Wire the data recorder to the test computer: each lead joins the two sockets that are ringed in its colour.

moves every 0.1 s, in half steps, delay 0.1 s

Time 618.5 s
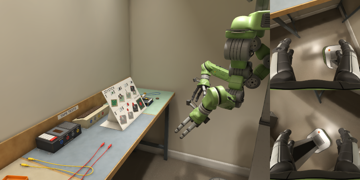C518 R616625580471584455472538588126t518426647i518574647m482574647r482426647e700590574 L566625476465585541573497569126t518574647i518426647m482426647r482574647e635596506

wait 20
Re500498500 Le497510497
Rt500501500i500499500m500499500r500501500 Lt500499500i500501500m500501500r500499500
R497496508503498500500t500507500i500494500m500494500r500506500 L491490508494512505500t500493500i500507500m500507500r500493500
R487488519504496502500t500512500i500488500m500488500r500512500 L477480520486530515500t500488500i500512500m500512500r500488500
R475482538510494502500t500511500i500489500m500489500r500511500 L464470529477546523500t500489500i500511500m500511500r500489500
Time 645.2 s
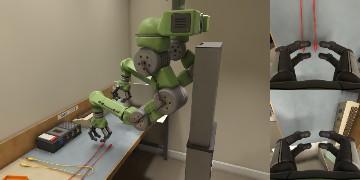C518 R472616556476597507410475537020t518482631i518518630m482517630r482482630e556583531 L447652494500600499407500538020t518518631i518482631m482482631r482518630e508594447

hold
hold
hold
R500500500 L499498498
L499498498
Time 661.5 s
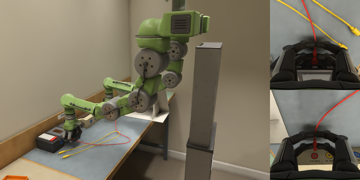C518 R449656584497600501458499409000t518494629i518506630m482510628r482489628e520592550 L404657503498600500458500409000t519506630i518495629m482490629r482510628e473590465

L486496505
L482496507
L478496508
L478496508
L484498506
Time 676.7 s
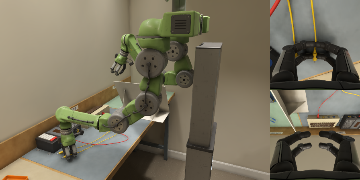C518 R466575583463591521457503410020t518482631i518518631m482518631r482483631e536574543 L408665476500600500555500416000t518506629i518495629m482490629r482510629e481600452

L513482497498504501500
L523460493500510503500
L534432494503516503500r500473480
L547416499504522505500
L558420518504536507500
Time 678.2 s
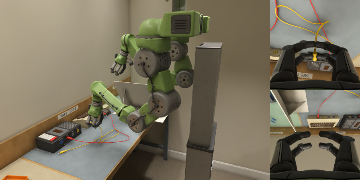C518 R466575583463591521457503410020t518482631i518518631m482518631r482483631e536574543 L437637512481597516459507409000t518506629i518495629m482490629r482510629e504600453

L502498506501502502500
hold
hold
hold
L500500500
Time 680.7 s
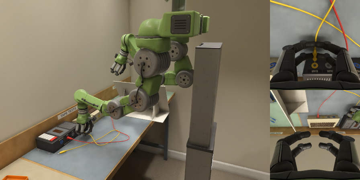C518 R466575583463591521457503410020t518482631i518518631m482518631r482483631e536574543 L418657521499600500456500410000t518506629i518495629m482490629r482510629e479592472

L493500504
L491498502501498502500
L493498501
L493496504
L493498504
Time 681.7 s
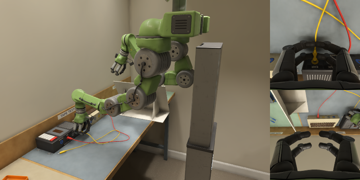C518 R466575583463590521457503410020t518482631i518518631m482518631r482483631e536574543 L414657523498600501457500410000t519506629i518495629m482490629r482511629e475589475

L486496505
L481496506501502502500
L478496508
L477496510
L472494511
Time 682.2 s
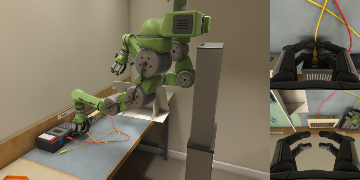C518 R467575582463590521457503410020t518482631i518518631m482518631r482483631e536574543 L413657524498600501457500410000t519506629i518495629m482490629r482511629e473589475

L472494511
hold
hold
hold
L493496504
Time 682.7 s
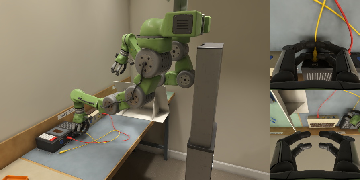C518 R467575582463590521457503410020t518482631i518518631m482518631r482483631e536574543 L412657524498600501457500410000t519506629i518495629m482490629r482511629e473588476

L503496497
L504498499e505496496
L504498499m500527479
hold
hold
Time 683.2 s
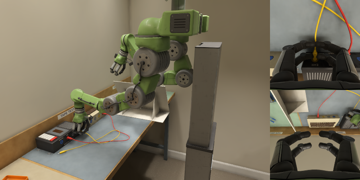C518 R465575583463591521457503410020t518482631i518518631m482518631r482483631e536574543 L412657524498600501457500410000t519506629i518495629m482490629r482511629e474588475

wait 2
Lt500482486i500527477m500526480
Lt500488490i500520484m500520486r500479486
Lt500501497i500503495m500506496r500493496
Lt500510501i500490500m500495501r500504501
Lt500510501i500488501m500493501r500506501
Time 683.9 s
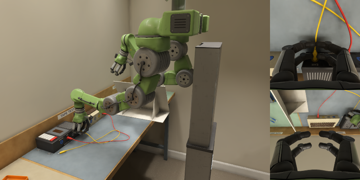C518 R466575583463591521457503410020t518482631i518518631m482518631r482483631e536574543 L412657524498600501457500410000t519508629i518494629m482489629r482511629e474588475

Lt500510502i500487502m500493501r500506501
Lt500503501i500494502r500505501
Li500499501m500499501r500501501
Lm500501500
Lm500501500r500499500
hold
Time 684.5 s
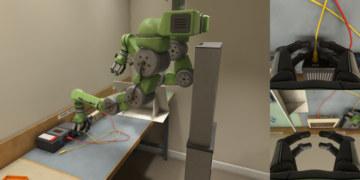C518 R466575583463591521457503410020t518482631i518518631m482518631r482483631e536574543 L413657524498600501457500410018t519517631i518483631m482483631r482517631e474588475

hold
L502496499
L502488499
L502476499
L502466499
L500454494
L499440480
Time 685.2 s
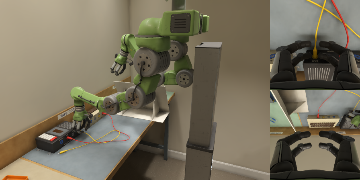C518 R466575583463591521457503410020t518482631i518518631m482518631r482483631e536574543 L413651524498600501457500410018t519517631i518483631m482483631r482517631e475587474

L498432462500502503500
L496444435499504508500
L495464409499506511500
L494476396499506511500
L493480395499506511500
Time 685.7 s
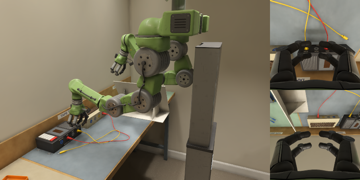C518 R466575583463591520457503410020t518482631i518518631m482518631r482483631e536574543 L411638508491600502454498411018t519517631i518483631m482483631r482517631e481589463

L493484395499506511500
L491484396496506511500
L491482396496506511500
L491482396498506513500
L493482395498506513500
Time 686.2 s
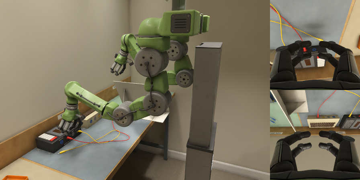C518 R466575583463591521457503410020t518482631i518518631m482518631r482483631e536574543 L408633483481598503450493414018t519517631i518483631m482483631r482517631e489593453

L494484396498506513500
L495484406496506511500
L495486422497506508500
L497490444498504507500
L499494466
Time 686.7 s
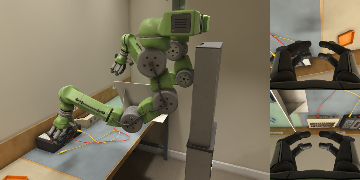C518 R466575582463591521457503410020t518482631i518518631m482518631r482483631e536574543 L406629456471596503445486418018t519517631i518483631m482483631r482517631e496595444

L500496484
L500498497498500501500
L502498499
hold
B501499500
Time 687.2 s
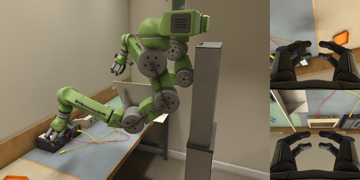C518 R466575583463591521457503410020t518482631i518518631m482518631r482483631e536574543 L405628453469595503445485418018t519517631i518483631m482483631r482517631e497595443

B506492500
B515481500
B524469500
B529461499
B530459499
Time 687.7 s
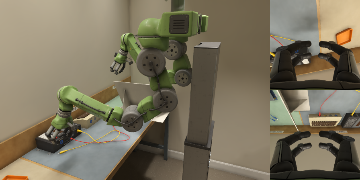C518 R464574589463590522457504410020t518482631i518518631m482518631r482483631e534574553 L404628459469595503445485418018t519517631i518483631m482483631r482517631e495595452

B526464499
B518475500
B508489500
hold
hold
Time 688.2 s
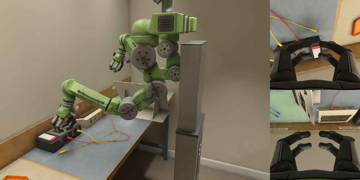C518 R460576614463591520457502410020t518482631i518518631m482518631r482483631e531573571 L399628483469595502445484418018t519517631i518483631m482483631r482517631e491595472

hold
hold
hold
hold
hold
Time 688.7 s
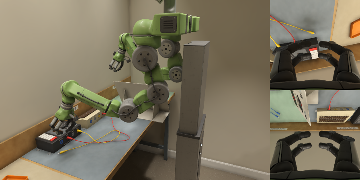C518 R460575610463590521457503410020t518482631i518518631m482518631r482483631e530574571 L399628480469595503445485418018t519517631i518483631m482483631r482517631e491595471

hold
hold
L497520497499504490500t500498500i500503500m500502500r500498500
L491546505497508481500t500495500i500505500m500505500r500495500
L486570512495510473500i500505500m500505500r500495500
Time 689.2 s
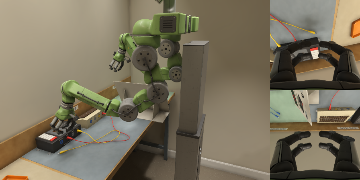C518 R461575610463590521457503410020t518482631i518518631m482518631r482483631e530574571 L399631481474597503443487419015t519516631i518484631m482484631r482516631e487594472

L485584513495512467500t500496500i500505500m500505500r500495500
L488578511498510473500t500501499i500501499m500501499r500499499
L494568505498506483500t500497498i500507496m500507496r500493496
L498562501498504491500t500499500i500501500m500501500r500498500
L497558500500504494500t500498499i500504498m500504498r500496498
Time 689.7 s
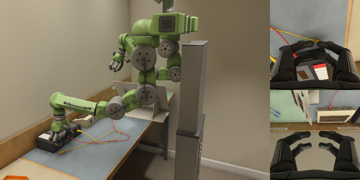C518 R460575611463591521457503410020t518482631i518518631m482518631r482483631e530574571 L396652484498600500434499425004t519511629i518491629m482491629r482509629e474594474

L498546501500502497500t500494497i500509495m500509495r500491495
L500536500t500500501i500498501m500499501r500502501
L505528496t500501502
L509518489
L517508480
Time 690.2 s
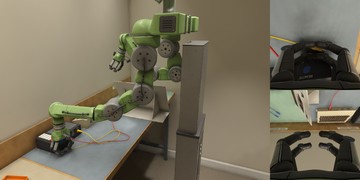C518 R460575611463591521457503410020t518482631i518518631m482518631r482483631e530574571 L396663483500600500433500425001t519509630i518492629m482492629r482508629e473596474

L522502473m500499501
L525498470
L523496472
L519490476
L513482481t500503500i500497500m500497500r500503500
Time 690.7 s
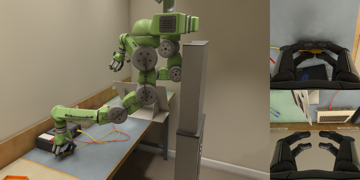C518 R460575611463591521457503410020t518482631i518518631m482518631r482483631e530574571 L401664477499600500433500425004t519510631i518490630m482490631r482510630e478598471

L509472492499492498500t500508500i500492500m500492500r500508500
L506462500500478500500
L504468505500456500500
L505480506502436499500
L505486506502426499500
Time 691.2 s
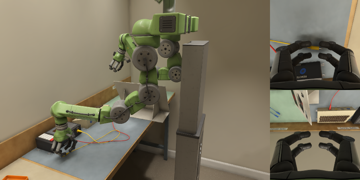C518 R460575611463591521457503410020t518482631i518518631m482518631r482483631e530574571 L403657475499600500453500412019t519518631i518483630m482483631r482518630e480597471

L505488506500422500500
L505488506500422500500
L505486506500424500500
L505486506502424499500
L505486506500424500500
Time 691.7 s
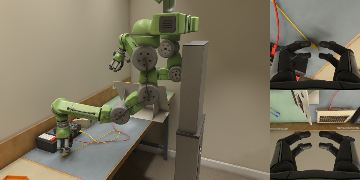C518 R460575611463591521457503410020t518482631i518518631m482518631r482483631e530574571 L404654476499600500516500401020t519518631i518482630m482482631r482518630e481598471

L507488505500424500500
L507490505502430499500
L504492505500456500500
L504496502500484500500
L503498500
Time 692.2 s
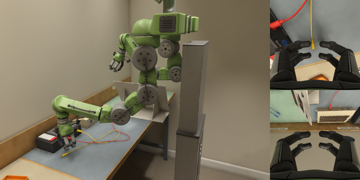C518 R460575611463591521457503410020t518482631i518518631m482518631r482483631e530574571 L405651478500600500571500430020t519518631i518482630m482482631r482518630e481600472

hold
hold
hold
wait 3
L500514506500496500500
L498530510500494500500
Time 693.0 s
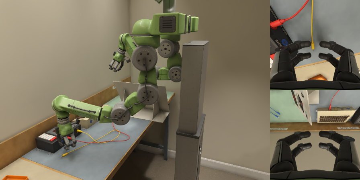C518 R460575611463591521457503410020t518482631i518518631m482518631r482483631e530574571 L405651478500600500572500430020t519518631i518482630m482482631r482518630e481600472

L496538511500492500500
L498540510498492501500
L500534506
L501530502501498502500
L502524499
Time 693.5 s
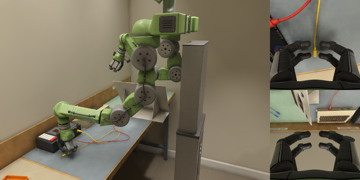C518 R460575611463591521457503410020t518482631i518518631m482518631r482483631e530574571 L404662481500600500576500435020t519518631i518482630m482482631r482518630e481602472

L502522499
L502512499
L503504500
Lt500495501i500504501m500504501r500496501
hold
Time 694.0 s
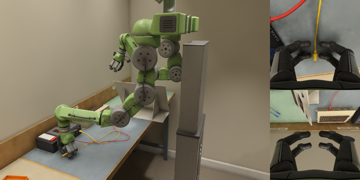C518 R460575611463590521457503410020t518482631i518518631m482518631r482483631e530574571 L403665480499600500576501435018t519517630i518483630m482483630r482518630e480603472

Li500504500m500505500r500496500
L504506499t500497500i500505500m500505500r500495500
Lt500497500i500505500m500505500r500495500
Lm500502500r500498500
Lt500497500i500505500m500499500r500501500
